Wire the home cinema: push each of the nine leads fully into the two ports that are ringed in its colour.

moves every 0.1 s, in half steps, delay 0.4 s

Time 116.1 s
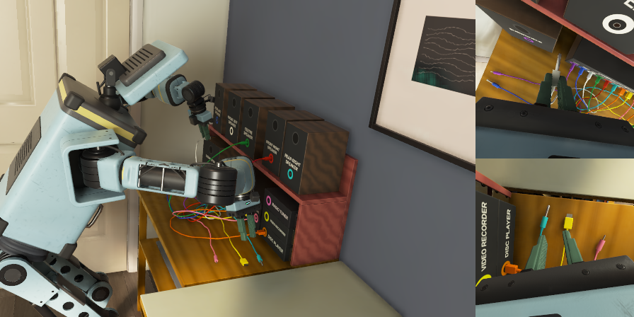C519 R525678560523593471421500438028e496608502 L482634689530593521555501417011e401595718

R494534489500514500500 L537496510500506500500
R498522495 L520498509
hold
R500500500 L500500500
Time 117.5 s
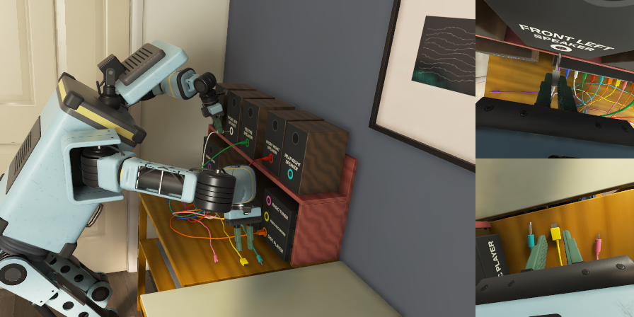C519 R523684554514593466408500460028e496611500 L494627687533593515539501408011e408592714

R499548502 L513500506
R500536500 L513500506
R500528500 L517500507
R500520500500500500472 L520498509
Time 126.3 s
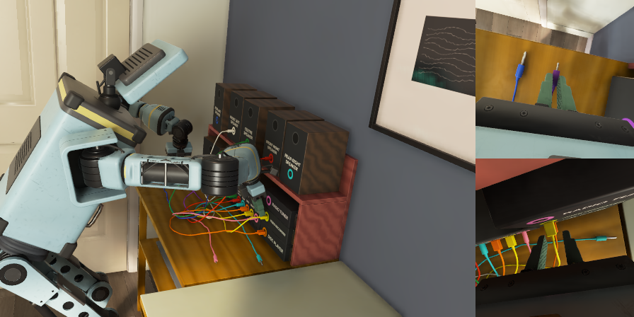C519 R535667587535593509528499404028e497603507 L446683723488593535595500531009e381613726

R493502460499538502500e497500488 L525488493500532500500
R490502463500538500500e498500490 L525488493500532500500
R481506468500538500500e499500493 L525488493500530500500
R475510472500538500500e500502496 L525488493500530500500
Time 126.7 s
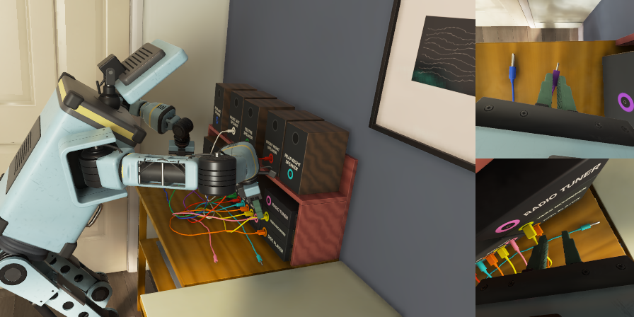C519 R534666579537593500503499400025e496602504 L451681722495593537599501511009e382613726

R471512477500538500500e502504501 L527488492500530500500
R465512480500538500500e502504501 L525488493500530500500
R463512484500538500500e503500503 L525488493499530497500
R461514483500538500500 L525488493499532497500
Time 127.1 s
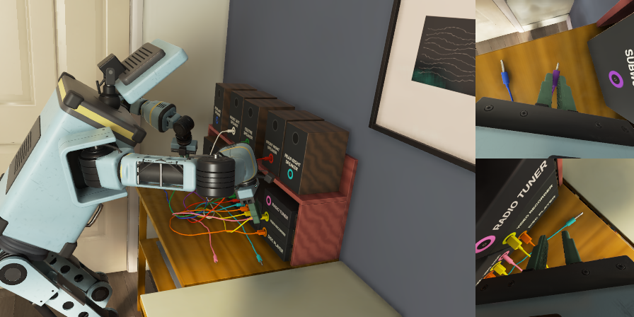C519 R531666570535593489470500405025e495602501 L457678720505593537599501484009e383611726

R461514483499538502500 L525488491500532500500
R462514482499538502497 L523490492500530500500
R464514482500538500500 L523494492500530500500
R461512483500538500500 L519498495500530500500e503494499
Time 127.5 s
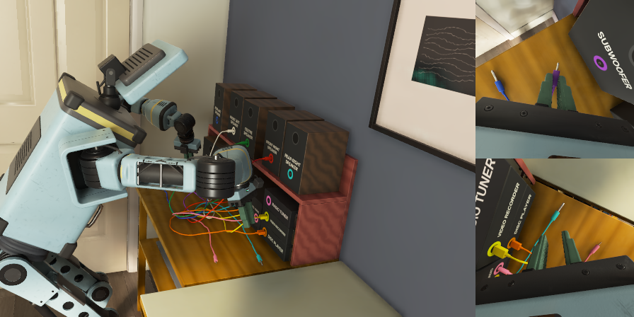C519 R524669565531593479444500417025e495603502 L463676718514593534592500462009e384610726

R461512483500538500500 L517504496500532500500
R461514483500538500500 L516508498500532500500
R461514483500538500500 L513516499500530500500
R461514483500538500500 L513520501500530500500
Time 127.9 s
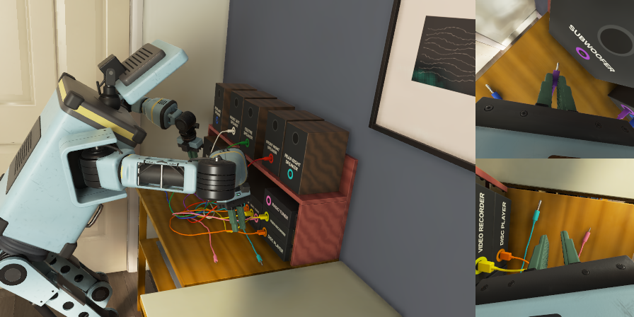C519 R516672562525593472425500434022e496604502 L467674717520593530583500444009e384610726

R461520483499538502500 L514524504500532500500
R463526484499536502500 L515522506501530498500
R474536489500526500500 L520518509501522498500
R487540494500512500500 L522512510500514500500
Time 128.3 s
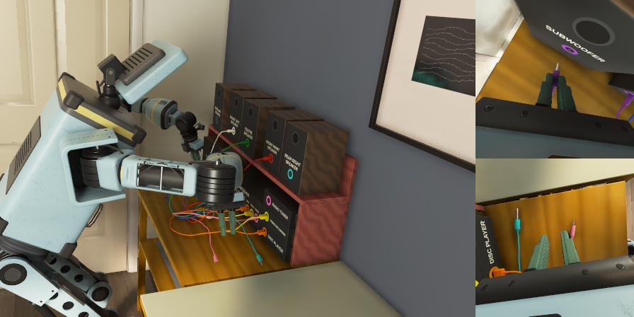C519 R507675558515593465408500461022e496607501 L471676716527593524565501424009e384611726

R496526498500504500500 L517506507500508500500
R499508502
hold
hold
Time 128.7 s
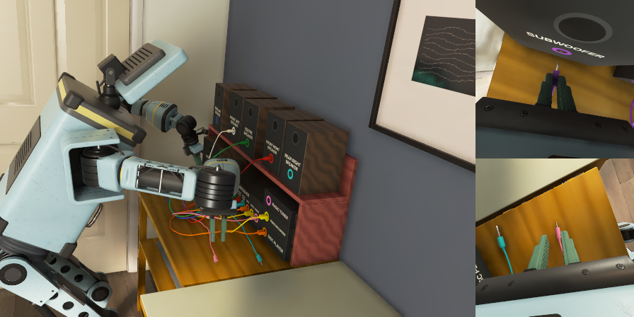C519 R500680555507593463402500482022e495610500 L474681718531593519550501413009e384613726

hold
hold
L498498499
L494496498
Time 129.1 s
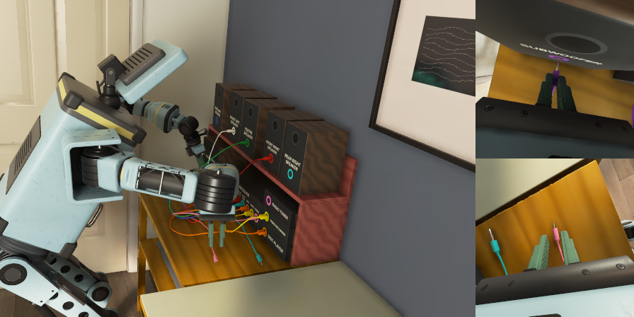C519 R500684555506593463401500484022e496612501 L476681719532593517546501411009e385613725

hold
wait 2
R501522498e501504503 L506502502
R501544498e503512508 L510502507
R502548501499502502500 L512502507e510494498
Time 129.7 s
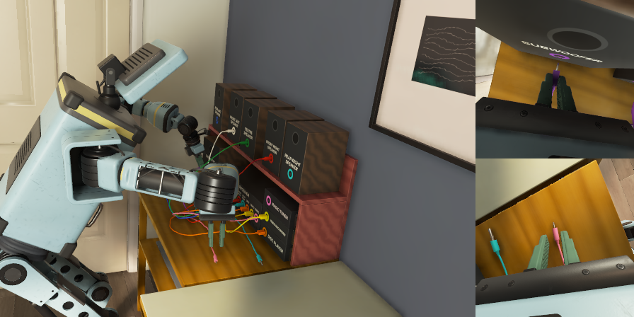C519 R500684555506593463401500484022e496612501 L476681718532593518547501412009e384613726

R502536501 L510500507
R500526500 L509498504
R498522499 L507502503
hold
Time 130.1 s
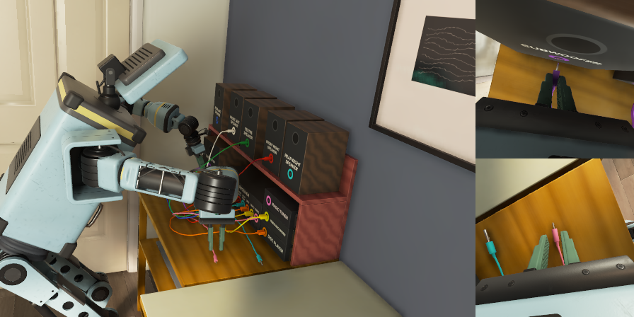C519 R500690555506592462401500484022e496614502 L477681719532593517547501412009e386613725

R500504500
hold
R500504500502500501478
hold
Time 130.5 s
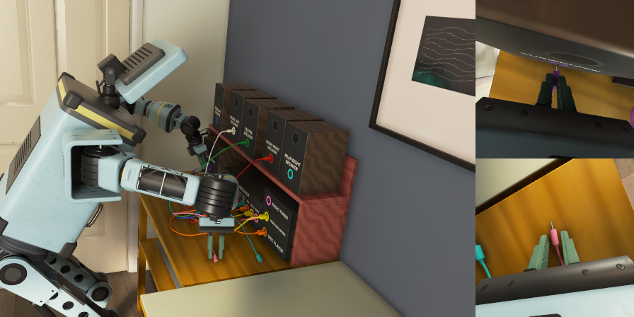C519 R500695555505592462401500484022e496616503 L479681720532593518547501412009e387612725

hold
hold
hold
hold
